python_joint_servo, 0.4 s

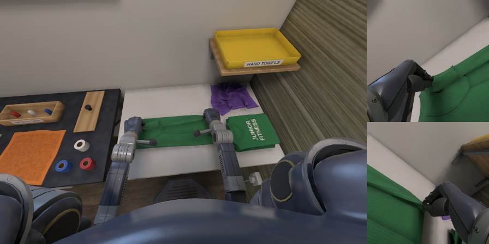R joints 28 -14 -25 99 1 -25 -7, 486 -178 843, 41 0 -91, 91 0 41, 0, tips 15 40 125, 22 52 126, 3 47 125, -13 47 121, -28 49 109. L joints -13 -20 5 112 -12 -32 16, 447 176 884, 41 0 -91, -91 0 -41, 0, tips 14 -45 125, 23 -52 126, 5 -44 123, -12 -47 122, -28 -49 109. Torso joints 652. Base. Head -6 60. Camera 98 -7 1496, 50 -5 -87, -11 -99 0
right.servo_j([0.483, -0.243, -0.434, 1.725, 0.012, -0.435, -0.131])
right.gripper.move(0.000)
right.move_thumb(0.015, 0.040, 0.125)
right.move_index(0.022, 0.052, 0.126)
right.move_middle(0.003, 0.047, 0.125)
right.move_ring(-0.013, 0.047, 0.121)
right.move_little(-0.028, 0.049, 0.109)
left.servo_j([-0.228, -0.348, 0.088, 1.951, -0.208, -0.553, 0.276])
left.gripper.move(0.000)
left.move_thumb(0.014, -0.045, 0.125)
left.move_index(0.023, -0.052, 0.126)
left.move_middle(0.005, -0.044, 0.123)
left.move_ring(-0.012, -0.047, 0.122)
left.move_little(-0.028, -0.049, 0.109)
torso.move(0.652)
base.move(0.000, 0.000, 0.000)
head.move(-0.106, 1.048)

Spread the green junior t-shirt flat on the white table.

right.servo_j([0.417, -0.280, -0.356, 1.673, 0.099, -0.279, -0.215])
right.gripper.move(0.001)
right.move_thumb(0.022, 0.085, 0.096)
right.move_index(0.018, 0.024, 0.111)
right.move_middle(0.006, 0.035, 0.118)
left.servo_j([-0.108, -0.416, -0.008, 1.811, -0.373, -0.283, 0.406])
left.move_thumb(0.022, -0.090, 0.097)
left.move_index(0.018, -0.023, 0.111)
left.move_middle(0.005, -0.035, 0.118)
left.move_little(-0.027, -0.049, 0.109)
